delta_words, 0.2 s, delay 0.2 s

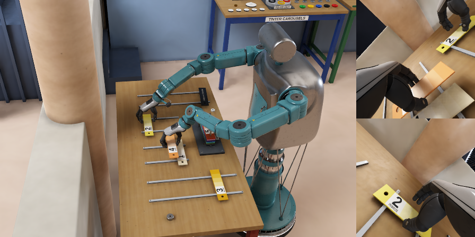R -134 1292 1655, 0 100 0, -99 0 -15, 51, tips 15 14 124, 21 80 125, 4 80 126. L -2 1277 1447, 0 100 0, 99 0 15, 40, tips 15 -19 124, 21 -73 126, 4 -74 125. Base. Camera 1333, 2 61 79, 100 -2 0

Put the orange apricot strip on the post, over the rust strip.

R right 0 open 1t500500500i500500500m500500500 L right 74 up 51 away 53 tipaway 0 close 15t501485497i500512498m500506499 B500500500
